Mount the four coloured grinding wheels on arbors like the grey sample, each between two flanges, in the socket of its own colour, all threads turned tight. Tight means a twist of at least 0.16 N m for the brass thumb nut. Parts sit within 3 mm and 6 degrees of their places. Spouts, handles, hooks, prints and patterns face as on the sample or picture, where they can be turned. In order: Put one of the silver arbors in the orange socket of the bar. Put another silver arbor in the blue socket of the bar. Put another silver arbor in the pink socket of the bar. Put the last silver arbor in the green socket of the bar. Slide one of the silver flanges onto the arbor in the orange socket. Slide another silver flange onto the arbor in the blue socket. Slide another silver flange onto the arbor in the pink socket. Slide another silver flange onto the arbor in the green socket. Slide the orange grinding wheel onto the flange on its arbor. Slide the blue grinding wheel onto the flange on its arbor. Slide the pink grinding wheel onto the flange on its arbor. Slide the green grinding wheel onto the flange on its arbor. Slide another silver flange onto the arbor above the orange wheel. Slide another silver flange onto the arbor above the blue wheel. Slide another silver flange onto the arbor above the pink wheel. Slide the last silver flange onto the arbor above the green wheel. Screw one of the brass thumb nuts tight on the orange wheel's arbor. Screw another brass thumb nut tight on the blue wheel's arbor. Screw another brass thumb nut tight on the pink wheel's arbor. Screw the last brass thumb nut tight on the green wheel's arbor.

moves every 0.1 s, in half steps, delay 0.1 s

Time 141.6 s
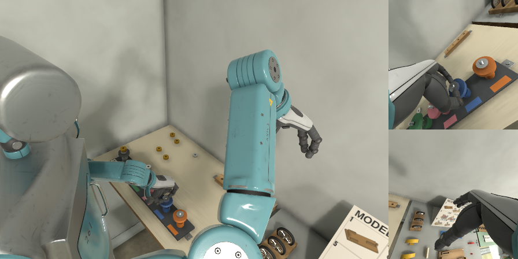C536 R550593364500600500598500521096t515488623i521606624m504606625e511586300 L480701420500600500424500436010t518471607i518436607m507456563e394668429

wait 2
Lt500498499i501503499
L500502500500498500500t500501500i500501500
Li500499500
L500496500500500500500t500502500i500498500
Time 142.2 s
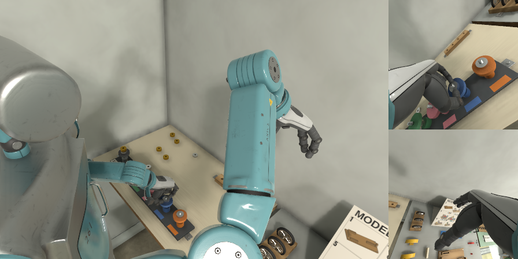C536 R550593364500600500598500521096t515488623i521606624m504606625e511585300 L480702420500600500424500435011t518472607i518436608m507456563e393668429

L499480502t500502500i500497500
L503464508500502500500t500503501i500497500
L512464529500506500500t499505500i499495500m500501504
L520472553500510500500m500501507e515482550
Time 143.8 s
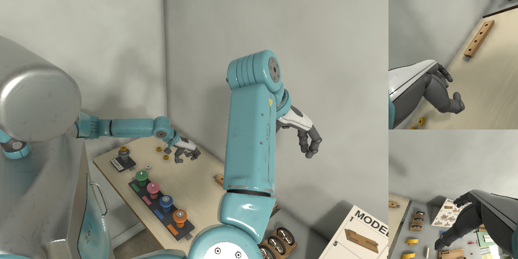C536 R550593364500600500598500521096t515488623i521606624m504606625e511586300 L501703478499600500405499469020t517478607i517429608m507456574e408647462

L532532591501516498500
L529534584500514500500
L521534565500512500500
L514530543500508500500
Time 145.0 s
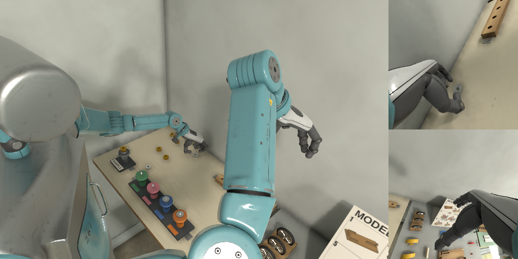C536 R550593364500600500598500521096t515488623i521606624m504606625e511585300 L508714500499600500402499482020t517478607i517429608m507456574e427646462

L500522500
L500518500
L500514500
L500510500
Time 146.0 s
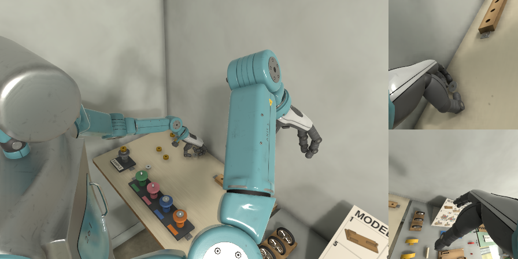C536 R550593364500600500598500521096t515488623i521606624m504606625e511586300 L509718500500600500402500482019t517477607i517429607m507456574e429647460

Li500504501
Lt501497500i501505501
Li501505500
Li501505500
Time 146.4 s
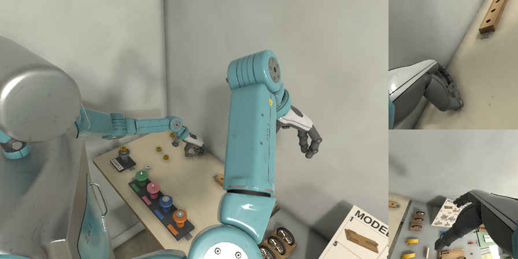C536 R550593364500600500598500521096t515488623i521606624m504606625e511586300 L509718500500600500402500482012t517472607i518435608m507456574e429647460

Lt500502500i500501500
L498500499t500499499i500502499m500500499
L494486495t500496498i500503498m500500497
L489468486500502500500t500495498i501504498
L479454467500504500500t500495498i501506498m500500497
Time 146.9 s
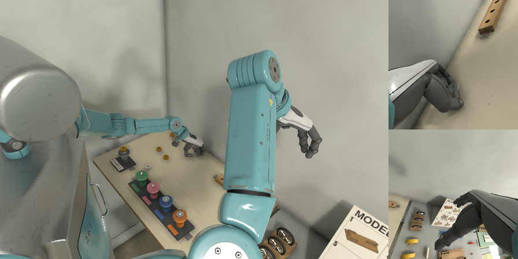C536 R550593364500600500598500521096t515488623i521606624m504606625e511586300 L508716500499600500402499482010t518472606i518437607m507456572e425647461

L465452446500506500500t500495498m500500497
L454456427500510500500m500500497
L450460418498510499500m500500497
L446466416498510499500
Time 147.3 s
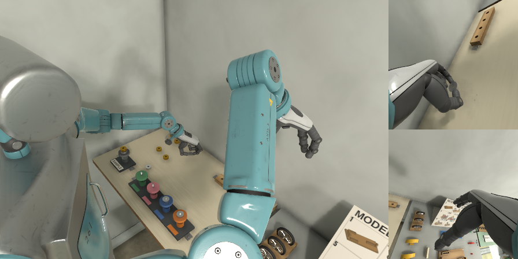C536 R550593364500600500598500521096t515488623i521606624m504606625e511585300 L500707488500600501401500487010t518471606i518436608m507456569e407643465

L444468415500510500500t500496498m500500497
L445472414499510502500
L445474414497510501500i501507497m500500497
L445478414498510499500
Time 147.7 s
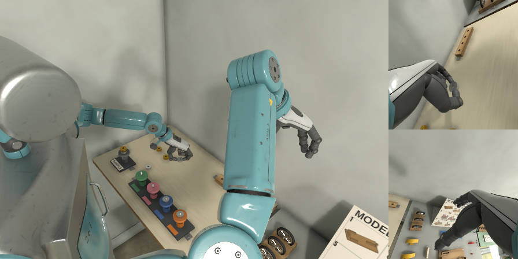C536 R550593364500600500598500521096t515488623i521606624m504606625e511586300 L489700470500600501400500494010t518471606i518436608m507456566e393636466

L445480414500510500500m500499498
L445484414499512502500e446504474
L445486414499512502500e448506471
L446490416500510500500e450504470
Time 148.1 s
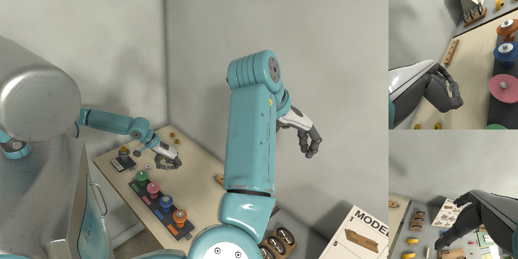C536 R550593364500600500598500521096t515488623i521606624m504606625e511586300 L477696452500600501400500502010t518471606i518436608m507455563e381636462

L450494423500508500500e455504470
L461502440497506501500e467508472
L473508457497506501500
L487508478
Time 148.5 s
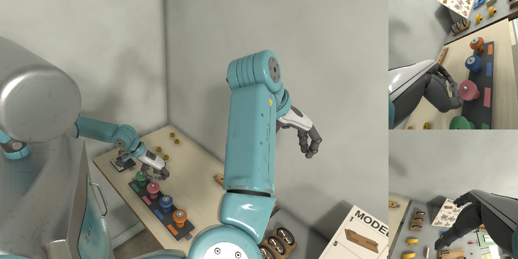C536 R550593364500600500598500521096t515488623i521606624m504606625e511585300 L468696437500600500400500507010t518471606i518436608m507455563e373637456

hold
L500502500
hold
hold
hold
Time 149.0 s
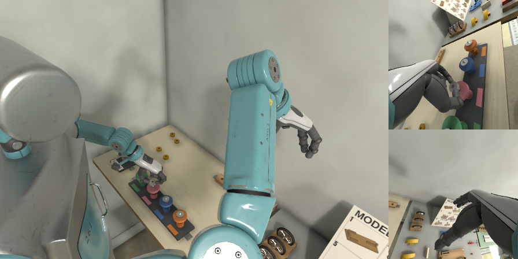C536 R550593364500600500598500521096t515488623i521606624m504606625e511586300 L466697436500600500400500508010t518471606i518436608m507455563e373638455

L502502501
L502504501
L502506501
L502508501
L500510500
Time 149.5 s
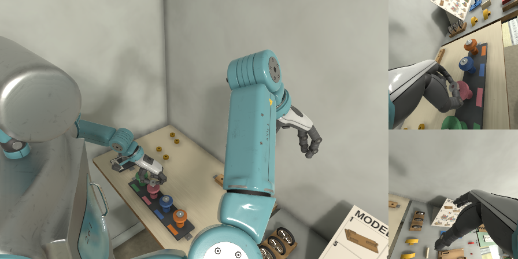C536 R550593364500600500598500521096t515488623i521606624m504606625e511586300 L467698436500600500400500508010t518471606i518436608m507455563e373638455

L500510500
L500510500
L500510500
L500510500
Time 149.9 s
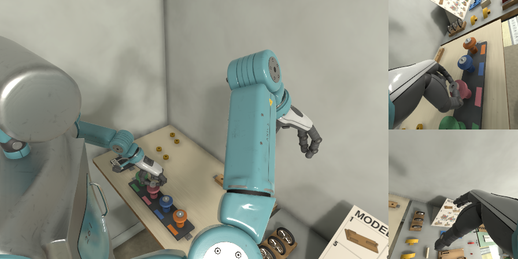C536 R550593364500600500598500521096t515488623i521606624m504606625e511586300 L467700436500600500400500508010t518471606i518436608m507455563e373639455

L500510500
L500510500
L500508500
hold
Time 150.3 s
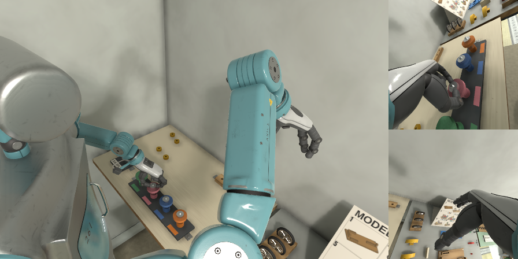C536 R550593364500600500598500521096t515488623i521606624m504606625e511586300 L467702436500600500400500508010t518471606i518436608m507455563e374640454

hold
hold
hold
Le492520476
Le487542451
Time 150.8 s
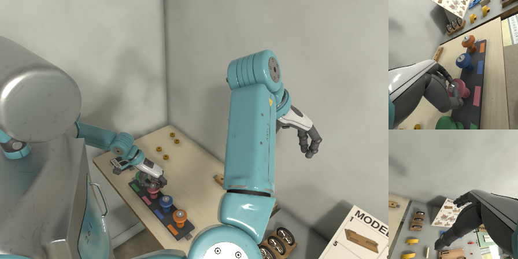C536 R550593364500600500598500521096t515488623i521606624m504606625e511585300 L467702436500600500400500508010t518471606i518436608m507455563e373641452

Le488552435
Le493554431
Le499552428
Le504550426
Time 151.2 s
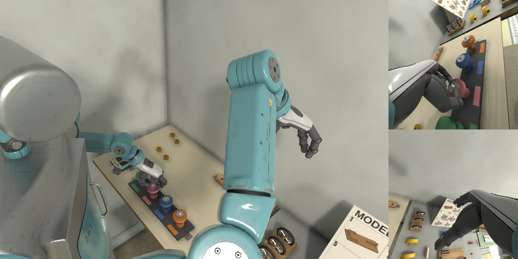C536 R550593364500600500598500521096t515488623i521606624m504606625e511586300 L467702436500600500400500508010t518471606i518436608m507455563e371652438

Le510548424
Le517546423
Le519536438
hold
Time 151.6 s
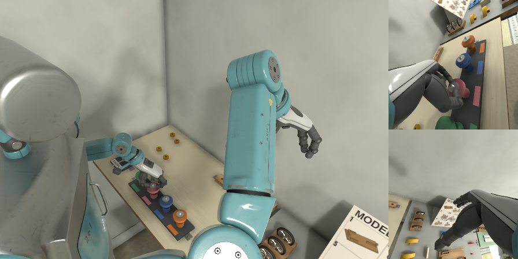C536 R550593364500600500598500521096t515488623i521606624m504606625e511585300 L467702436500600500400500508010t518471606i518436608m507455563e374661423

hold
L499500502502500501500t499496499m500500499
Lt500498499i501503498
L500502500500498500500t500500499i500500501m500500501
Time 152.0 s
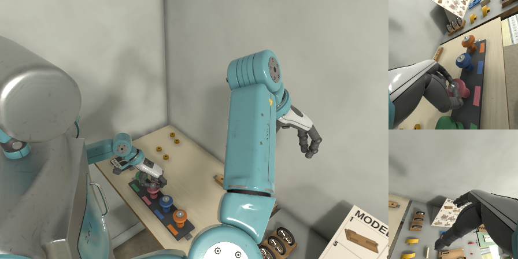C536 R550593364500600500598500521096t515488623i521606624m504606625e511586300 L467702436500600500400500508010t518471607i518436608m507455563e374662423

L500502500t500501500i500499500m500500501
L500498500500500500500t500502500i500498500
L499480502t500503501i500497500
L497462505t499504501i499496500
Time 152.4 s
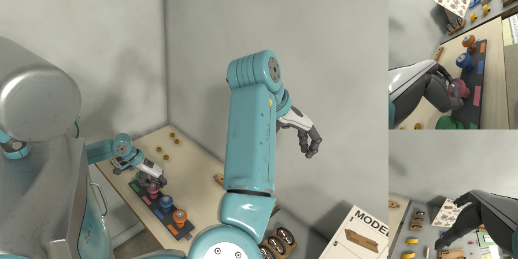C536 R550593364500600500598500521096t515488623i521606624m504606625e511586300 L467701436500600500400500508013t518473607i518434608m507455564e374662423

L493458526t499505500i499494500m500501504
L487468547m500500506
L481484571m500500506e492482534
L477502585m500500506e491480531
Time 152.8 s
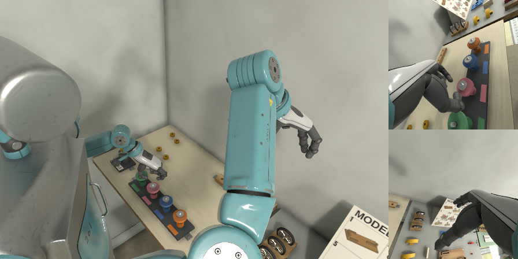C536 R550593364500600500598500521096t515488623i521606624m504606625e511586300 L465694443500600500400500508021t517478607i517428608m507455568e373658429

L473518592m500501505e493480530
L475526593i500501500e496482529
L476534591e502488526
L476540587
